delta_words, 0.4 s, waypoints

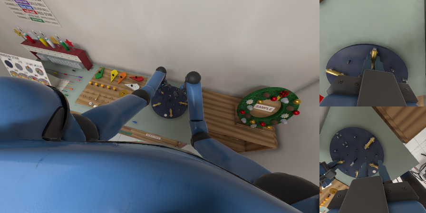R 172 676 407, -1 100 7, 60 6 -80, 32. L 9 817 574, 0 100 0, 78 0 63, 12. Base. Camera 851, 0 89 45, 100 0 0

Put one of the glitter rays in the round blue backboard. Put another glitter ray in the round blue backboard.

R right 0 ccw 8 L down 4 tipaway 0 close 12 B500500500
